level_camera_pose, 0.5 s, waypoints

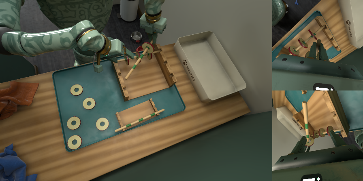R 5 519 340, 58 79 18, -81 57 9, 80. L 152 539 472, 22 97 -13, 83 -26 -49, 10. Base. Camera 1527, 11 93 34, 99 -12 0
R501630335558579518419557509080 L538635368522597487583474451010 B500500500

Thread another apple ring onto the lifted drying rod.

R479641315544589492410543492080 L538635368522597487583474451000
